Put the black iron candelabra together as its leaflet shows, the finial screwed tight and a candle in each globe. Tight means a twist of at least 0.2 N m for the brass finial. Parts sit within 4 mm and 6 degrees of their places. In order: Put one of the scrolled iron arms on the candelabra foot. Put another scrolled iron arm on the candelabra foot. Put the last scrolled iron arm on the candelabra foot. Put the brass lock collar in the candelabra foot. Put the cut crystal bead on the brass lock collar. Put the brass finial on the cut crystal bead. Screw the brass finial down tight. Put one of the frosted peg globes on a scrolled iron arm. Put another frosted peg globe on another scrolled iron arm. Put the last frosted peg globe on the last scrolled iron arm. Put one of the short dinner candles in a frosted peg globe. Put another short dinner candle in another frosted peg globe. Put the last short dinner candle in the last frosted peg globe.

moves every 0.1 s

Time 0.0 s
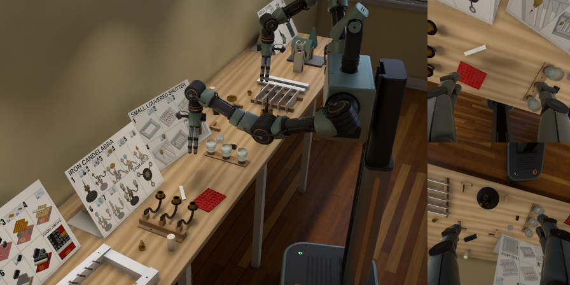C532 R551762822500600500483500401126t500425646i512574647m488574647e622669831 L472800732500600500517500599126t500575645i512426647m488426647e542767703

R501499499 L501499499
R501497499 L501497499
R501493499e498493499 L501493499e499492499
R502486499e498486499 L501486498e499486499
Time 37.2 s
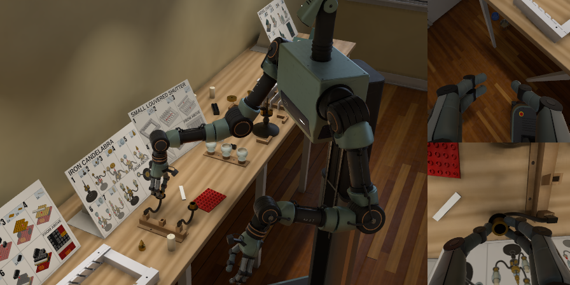C532 R437830684497600495455494411017t500482645i512517646m488516646e516761707 L506805549458588477468510594042t500530646i512471647m488471647e608766575

R501485501497500502500t500518492i500485494
R501481500t500519492m500486494
R500476500
R501472501499501501500t500520492i500484494m500485494
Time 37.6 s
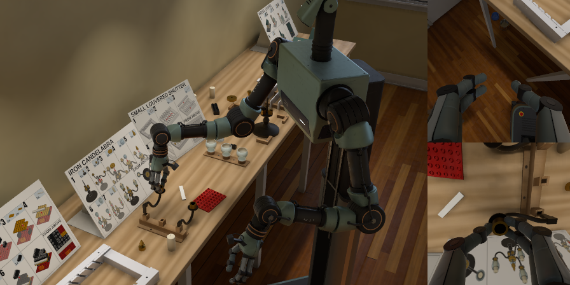C532 R437821684496600492455491411017t500483645i512517647m488516646e517762709 L506805549458588477468510594042t500530646i512471647m488471647e608766575

R507467511500507502500t500522490i500482492m500483493
R515465522500513503500t500524488i500480491m500481492
R522466532501519504500i500479491
R525469536500521505500
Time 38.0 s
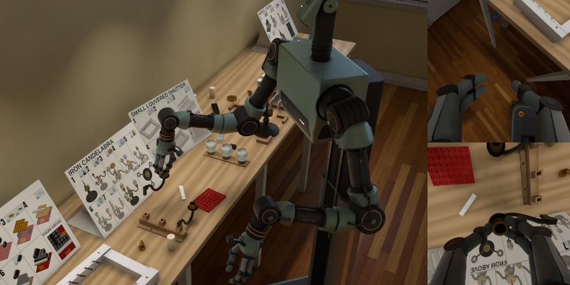C532 R443808693489599495438489422016t500483645i512517647m488516646e523765717 L506805549458588477468510594042t500530646i512471647m488471647e608766575

R525471538500523506500
R525471538499523506500
R525471538499523506500
R525470538498523507500
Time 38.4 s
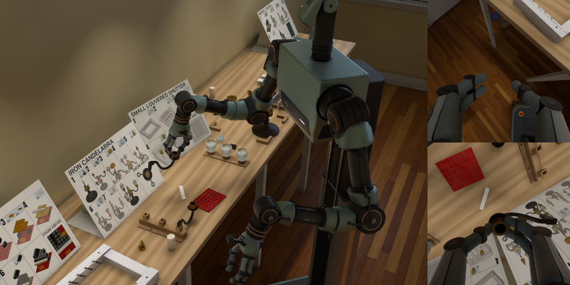C532 R453796709479598499418481446016t500483645i512517647m488516646e534765737 L506805549458588477468510594042t500530646i512471647m488471647e608766575

R523472535498521507500
R522475532497519506500
R519478528497517505500
R515482522498514504500
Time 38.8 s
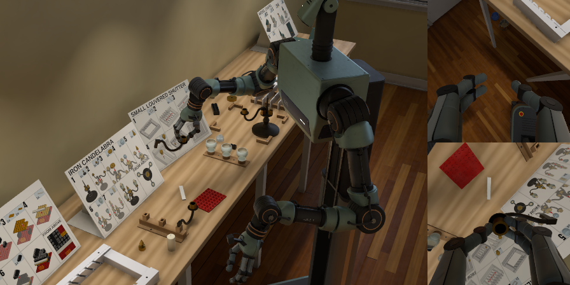C532 R461787722470596502409473469016t500483645i512517647m488516646e539749766 L506804550458588477468510594042t500530646i512471647m488471647e608766575

R511487515498510503500
R508490509498506503500
R505494504499503501500
hold
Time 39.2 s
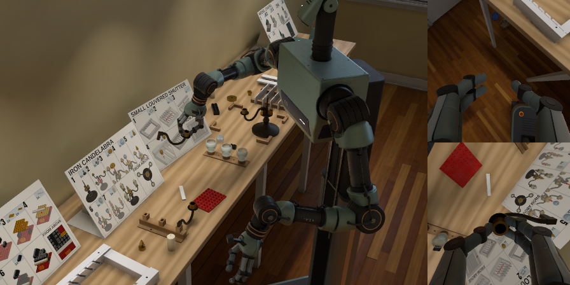C532 R464784725468595503407470477016t500483645i512517647m488516646e538731780 L506805550458588476468510594042t500530646i512471647m488471647e608766575

hold
hold
R501499500500500501500 B499499496
B495497487
R502498501 B491494475
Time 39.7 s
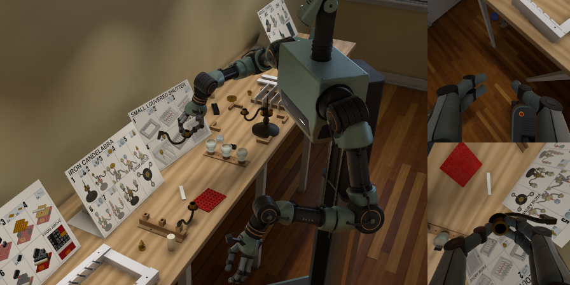C532 R465784727468595504407470479016t500483645i512517647m488516646e540731781 L505805551458588477469510595042t500530646i512471647m488471647e607766575

B486492463
B482490452
B479488443
B476486434
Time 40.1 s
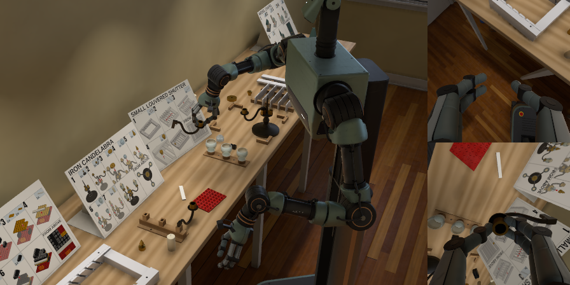C532 R477784745469595507405470489016t500483645i512517647m488516646e562729793 L498805566456588482480510597042t500530646i512471647m488471647e602766579

Rt500523489i500478490 B473484427
B471484421
B470483418
B470484418
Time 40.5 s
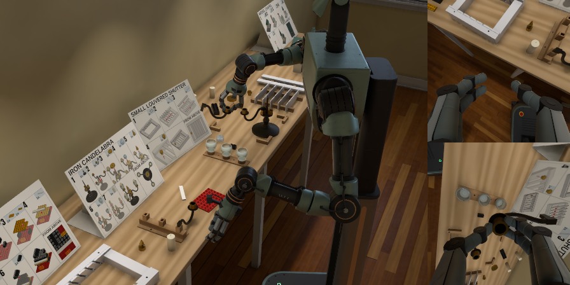C532 R511784780471595514405470511016t500483645i512517647m488516646e600730805 L489805600453588493503510599042t500530646i512471647m488471647e593766588

B470483418
B471484422
B472484424
B475486432
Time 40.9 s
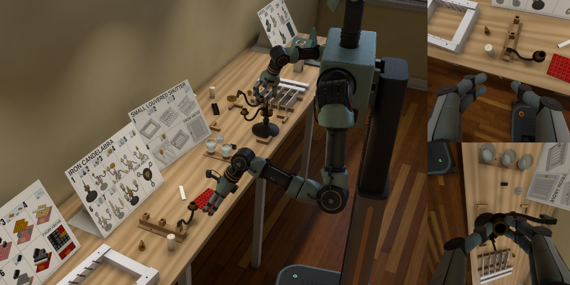C532 R551784804475595520410470532016t500483645i512517647m488516646e643730808 L488804634452588503526510596042t500530646i512471647m488471647e587766598

B478488438
B481489448
B486491460
B490493471
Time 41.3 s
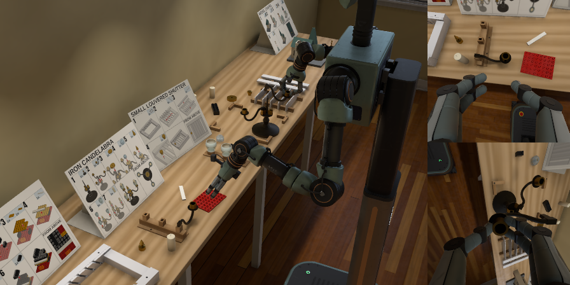C532 R577784814478595524416469545016t500483645i512517647m488516646e671730805 L491804655453588510539510591042t500530646i512471647m488471647e584766606

B495497485
hold
hold
hold
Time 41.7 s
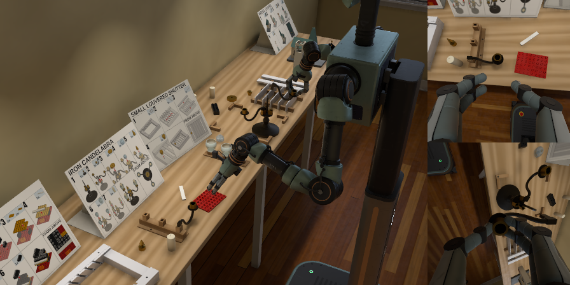C532 R585784816479595525418470548016t500483645i512517647m488516646e676730804 L492805660454588512543510590042t500530646i512471647m488471647e583766607

hold
Rt500522490m500481491
hold
hold
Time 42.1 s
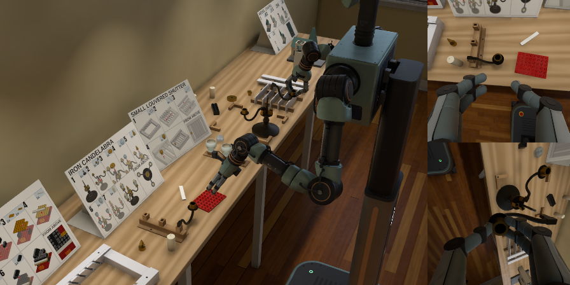C532 R584784816479595525418470548016t500483645i512517647m488515646e676730804 L492804660454588512543510590042t500530646i512471647m488471647e583766607

hold
hold
R502510502496499497500
R504523505491498493500
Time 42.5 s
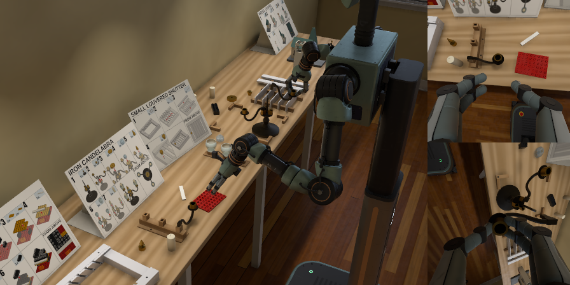C532 R585785816481595523417472548016t500483645i512517646m488515646e675732803 L492805660454588512543510590042t500530646i512471647m488471647e583766607

R505535507487497490500
R504538508486497490500
R500533507489498492500
R496521505494499496500
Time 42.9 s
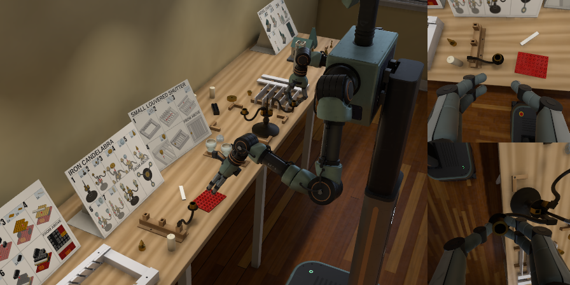C532 R586800819493600504413492548016t500483645i512517646m488515646e666747795 L492805661454588512543510590042t500530646i512471647m488471647e583766607

R495511503
R496505502
hold
R500499500
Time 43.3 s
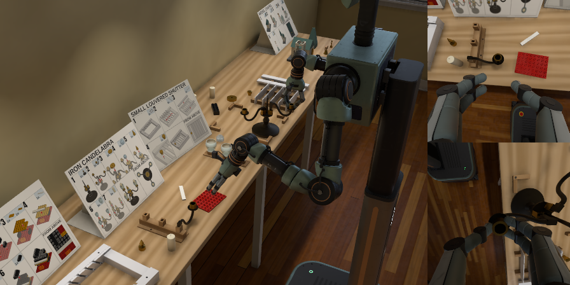C532 R584804820494600502413494548016t500483645i512517646m488515646e662751792 L492805660454588512543510590042t500530646i512471647m488471647e583766607

hold
hold
R501500499500499500500
R501502499499499500500
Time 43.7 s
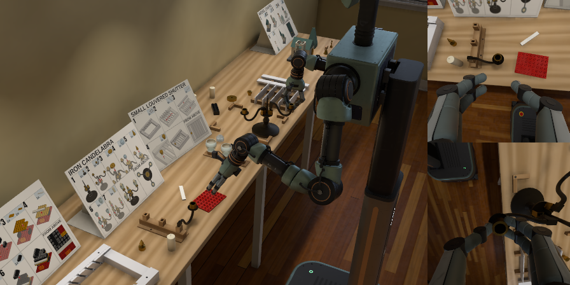C532 R584804821495600502412494548016t500483645i512517646m488515646e662751792 L492805660454588512543510590042t500530646i512471647m488471647e583766607

R501503500
R501503500
R502504499
R502505498
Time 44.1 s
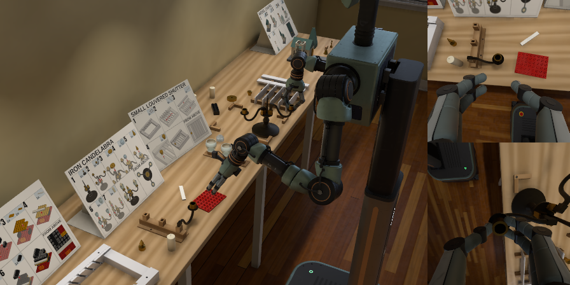C532 R584806821495600501412495548016t500483645i512517646m488515646e662752791 L492805660454588512543510590042t500530646i512471647m488471647e583766607

R502505498
R501506498
R500507499
R500507500
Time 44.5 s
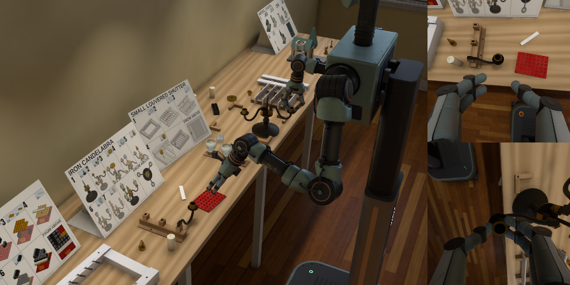C532 R584809821494600501412494548016t500483645i512517646m488515646e661753790 L492805660454588512543510590042t500530646i512471647m488471647e583766607

R500505500
R500504499
R500502499
hold
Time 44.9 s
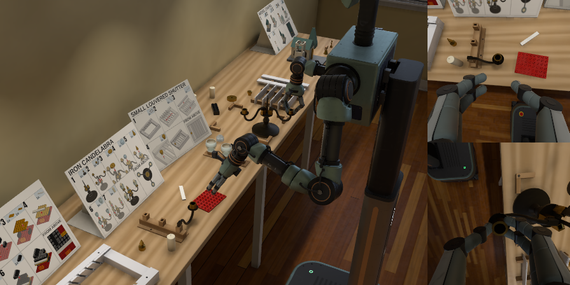C532 R584812821495600501412495548016t500483645i512517646m488515646e660755788 L492805660454588512543510590042t500530646i512471647m488471647e583766607

hold
R500499500t500517493i500483493m500486495
Rt500506498i500494498m500495498
Rt500499500i500501500m500501500
Rt500498500i500502500m500502500
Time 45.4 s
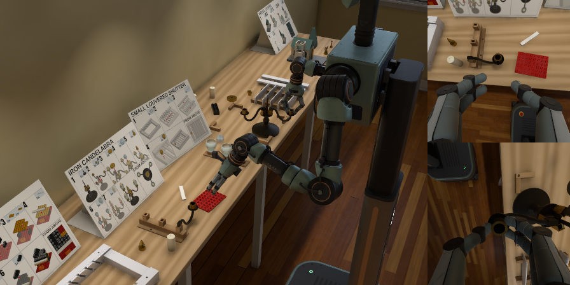C532 R584812821495600501412495548019t500480646i512518646m488516646e660755788 L492805660454588512543510590042t500530646i512471647m488471647e583766607

Rt500498500i500504500m500503500
R501499499t500497500i500504500m500504500
Rt500494499i500507500m500508500
Rt500494499
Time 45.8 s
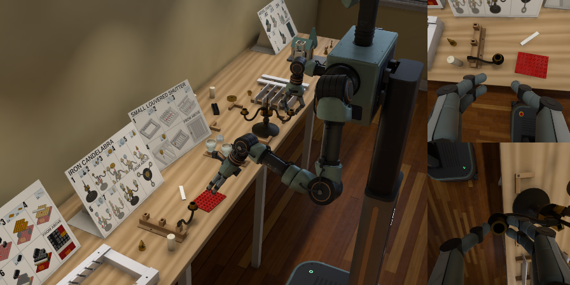C532 R584812821494600501412494548030t500475645i512523647m488521646e660755788 L492805660454588512543510590042t500530646i512471647m488471647e583766607

Rt500497500
hold
R501497499
R501487499504500503500
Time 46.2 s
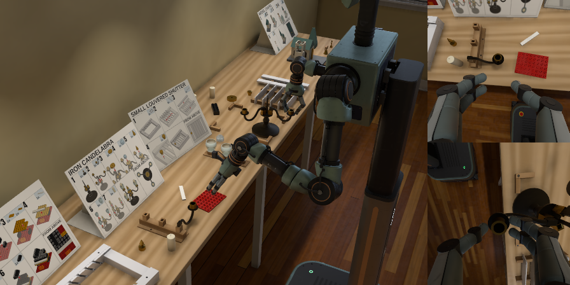C532 R584811821494600502412494548035t500474646i512526647m488525646e660755788 L492805660454588512543510590042t500530646i512471647m488471647e583766607

R500476497508501506500
R493469489506508507500
R485469479502517508500
R477473472498524508500
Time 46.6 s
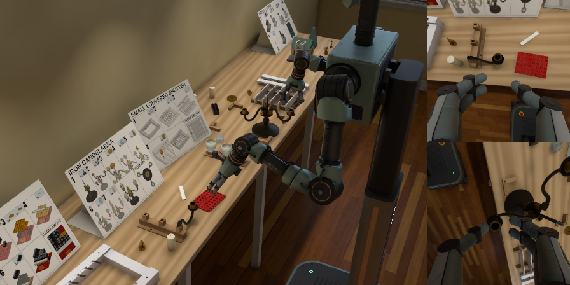C532 R580799816485598511422482560034t500474646i512526647m488525646e665752790 L493804660454588512543510590042t500530646i512471647m488471647e583766607

R473479468496528508500
R471481466495530508500
R472482465495530509500
R473482466495529509500
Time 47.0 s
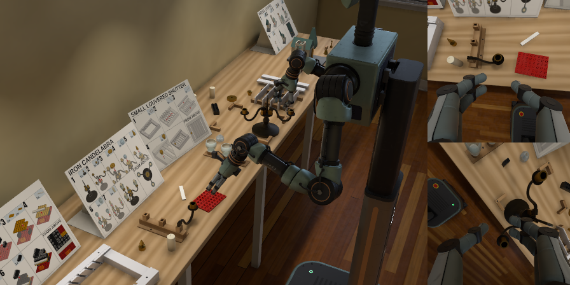C532 R568792802478597511456479587034t500474646i512526647m488525646e654763778 L492805660454588512543510590042t500530646i512471647m488471647e583766607

R472482466494529509500
R472482466494529509500
R472482466493528509500
R476485470494525508500
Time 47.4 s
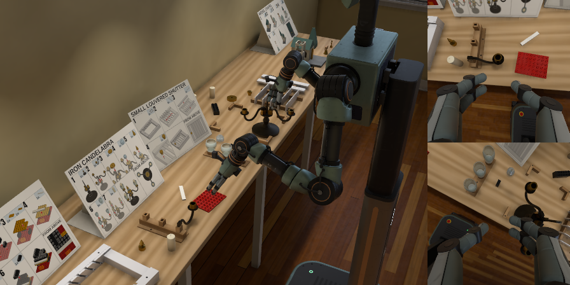C532 R556785789470595513497485599034t500474646i512526647m488525646e637771756 L492805660454588512543510590042t500530646i512471647m488471647e583766607

R482488478495519506500
R489492485496513504500
R494494491498508503500
R498497497
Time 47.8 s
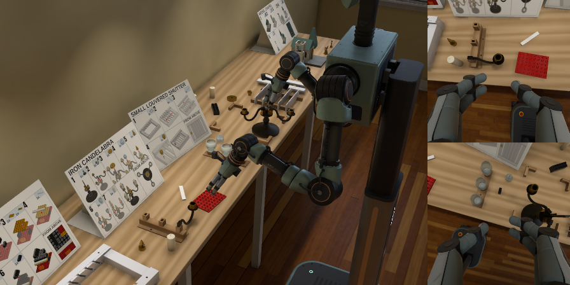C532 R551782783468594514515490598034t500474646i512526647m488525646e627771742 L492805660454588512543510590042t500530646i512471647m488471647e583766607

hold
R501499500500500500500
hold
L499500500500500499500
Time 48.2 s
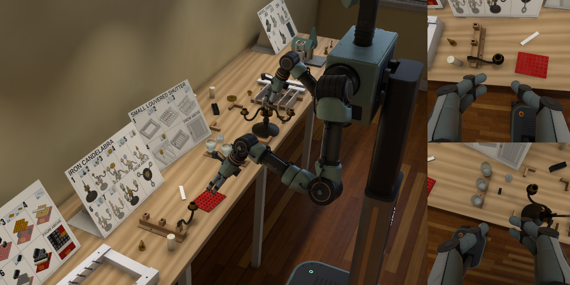C532 R551782783468594514515490598034t500474646i512526647m488525646e627771741 L492805660454588512543510590042t500530646i512471647m488471647e583766607

L488508503497500493500
L475516507494500486500
R500500501 L467520511493500481500
L465521511493499480500
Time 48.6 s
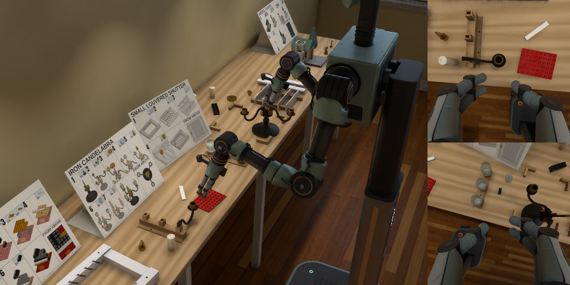C532 R551782783468594514515490598034t500474646i512526647m488525646e627771741 L482812663473596505544508589042t500530646i512471647m488471647e569768619

L467520510493499481500
L472517509494500483500
L480513506495500487500
L487508503497500492500
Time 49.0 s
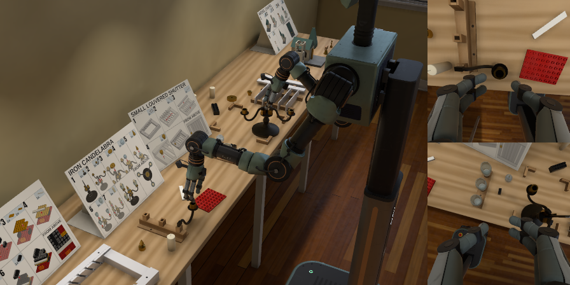C532 R551782783468594514515490598034t500474646i512526647m488525646e627771741 L472819666495600497545505589042t500530646i512471647m488471647e549763636

L493504502498500496500
L498501501499500498500
hold
L501499500
hold
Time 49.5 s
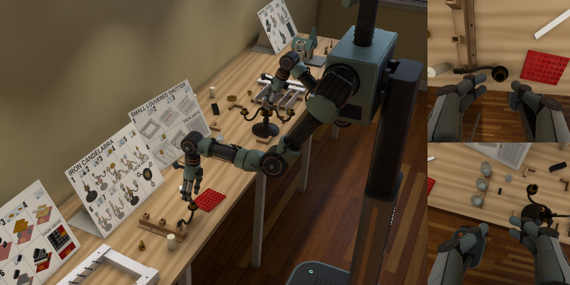C532 R551782783468594514515490598034t500474646i512526647m488525646e627771741 L470820667498600496546505589042t500530646i512471647m488471647e545761639

L501503500
L502511500
L503518501
L502519501500499501500
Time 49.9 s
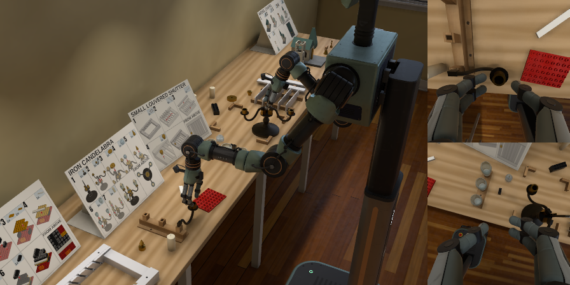C532 R551782783468594514515490598034t500474646i512526647m488525646e627771741 L471826667498600496546505589042t500530646i512471647m488471647e546761640

L501516500
L501513500
L501508500
hold
